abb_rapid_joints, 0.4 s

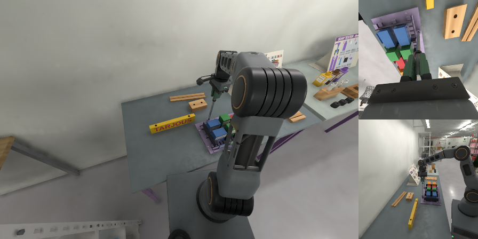R joints 13 17 96 0 67 -115, 500 -98 253, -1 1 -100, 98 21 0, 11. Torso joints 549. Base. Camera 14 157 709, 61 -8 -79, -13 -99 0
MoveAbsJ [12.7,17.5,95.9,0.4,67.1,-115.1], vmax, fine, tool0;
g_MoveTo 11.2;
Set_torso [549.1];
Set_base [0.0,0.0,0.0];

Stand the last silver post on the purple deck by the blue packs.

MoveAbsJ [12.8,17.9,96.0,0.4,66.5,-115.2], vmax, fine, tool0;
g_MoveTo 0.2;
